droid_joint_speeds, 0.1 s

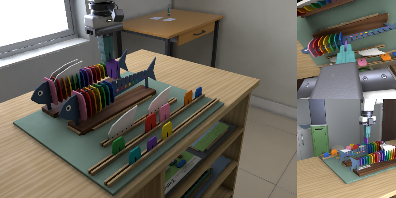R joints -77 74 95 67 -77 -80 -9, 769 355 983, -1 0 -100, 29 -96 0, 3. Torso joints 582. Camera 25 604 1259, 78 -40 -48, -47 -88 -2

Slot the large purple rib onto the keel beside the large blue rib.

[0.00, -0.03, -0.05, -0.06, 0.00, 0.00, -0.19, 1.00, -0.001]
